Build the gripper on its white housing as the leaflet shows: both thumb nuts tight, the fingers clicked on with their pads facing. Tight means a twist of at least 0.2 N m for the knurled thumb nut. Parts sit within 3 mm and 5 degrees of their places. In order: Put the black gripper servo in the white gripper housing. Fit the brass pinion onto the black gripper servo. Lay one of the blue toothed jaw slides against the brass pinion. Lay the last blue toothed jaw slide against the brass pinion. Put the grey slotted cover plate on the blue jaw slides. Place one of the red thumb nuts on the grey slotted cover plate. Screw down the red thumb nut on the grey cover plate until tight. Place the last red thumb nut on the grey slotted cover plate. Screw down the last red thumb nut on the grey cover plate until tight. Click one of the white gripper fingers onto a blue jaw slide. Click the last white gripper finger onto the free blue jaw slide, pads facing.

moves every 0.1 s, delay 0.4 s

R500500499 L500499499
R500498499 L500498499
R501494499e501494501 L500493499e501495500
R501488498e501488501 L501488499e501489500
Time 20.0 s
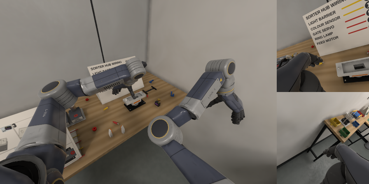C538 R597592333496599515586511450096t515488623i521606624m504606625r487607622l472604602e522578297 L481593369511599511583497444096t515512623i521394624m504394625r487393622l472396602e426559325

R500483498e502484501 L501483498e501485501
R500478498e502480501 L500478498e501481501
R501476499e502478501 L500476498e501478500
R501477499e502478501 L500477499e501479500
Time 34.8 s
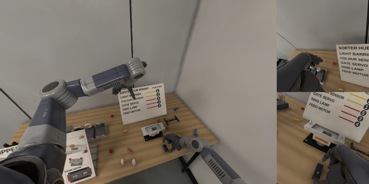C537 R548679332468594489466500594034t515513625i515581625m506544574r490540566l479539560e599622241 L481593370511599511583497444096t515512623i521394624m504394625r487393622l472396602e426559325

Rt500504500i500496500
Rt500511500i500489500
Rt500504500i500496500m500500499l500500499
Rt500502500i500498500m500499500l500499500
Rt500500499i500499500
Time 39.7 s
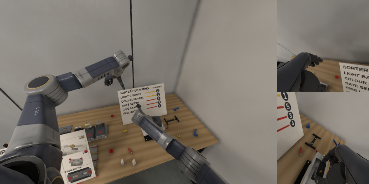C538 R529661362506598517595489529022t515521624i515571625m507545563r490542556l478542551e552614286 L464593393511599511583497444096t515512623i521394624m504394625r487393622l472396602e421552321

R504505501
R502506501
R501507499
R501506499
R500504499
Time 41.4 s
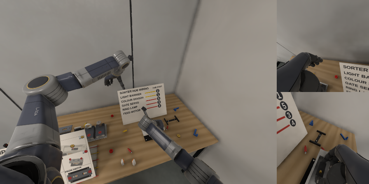C538 R531667362488594533596502528022t514521624i515572625m507545563r490542556l478542551e560623276 L464593393511599511583497444096t515512623i521394624m504394625r487393622l472396602e421552322

hold
R501501498
hold
hold
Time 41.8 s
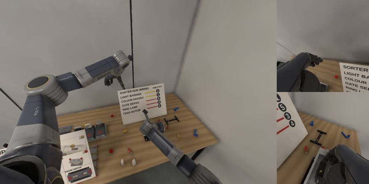C538 R531669362487592537596502528022t514521624i515571625m507545563r490542556l478542551e561624274 L464593393511599511583497444096t515512623i521394624m504394625r487393622l472396602e421552322

Rt501505499i501495499
Rt500501500i500501500
Rt500499500i500502500
Rt500498500i500503500
Rt500496500i500504500
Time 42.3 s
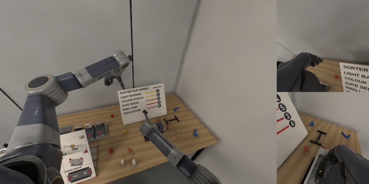C538 R531669362487592538596502528022t514521624i515571625m507545563r490542556l478542551e561625274 L464593393511599511583497444096t515512623i521394624m504394625r487393622l472396602e421552322

Ri500504500
Rt500498500i499505501
Ri499505501
R501497499
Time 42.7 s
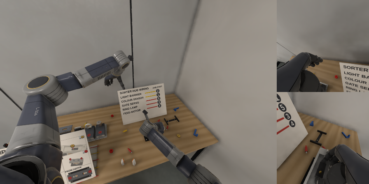C538 R531669362487592538596502528025t514519624i515573625m507545563r490542556l478542551e561625274 L464593393511599511583497444096t515512623i521394624m504394625r487393622l472396602e421552322

R502490498i499505500
R502482496i500502500m500499502r500499501l500499501e505497504
R503478491i501500500m500499505r500497503
R504479487t501500500i501499500m500500506r500498506l500499504
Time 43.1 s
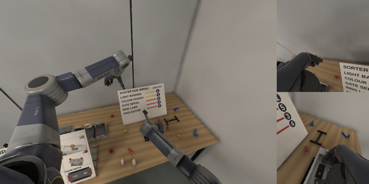C538 R531669362487592537596502528029t514516624i515576625m507545563r490542556l478542551e561625274 L464593393511599511583497444096t515512623i521394624m504394625r487393622l472396602e421553322

R504485485m500500506l500499503 L501499498
R503491488m500500506l501499506
R502496494m500499505r500500502
Rr500500502l501499504
